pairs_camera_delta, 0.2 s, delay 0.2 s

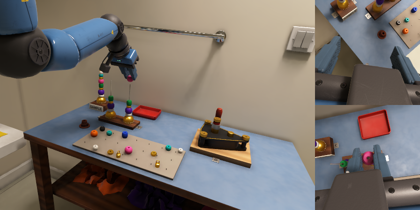R -106 -118 780, 16 52 84, 93 21 -31, 23. L -403 -160 751, 52 68 51, 36 37 -86, 94. Camera 399, 10 -93 -36

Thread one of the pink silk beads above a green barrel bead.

R: position x=-3 y=+32 z=+12 rotation rx=-0.1 ry=+0.0 rz=+0.0 grip=-23 | L: position x=+0 y=+0 z=+0
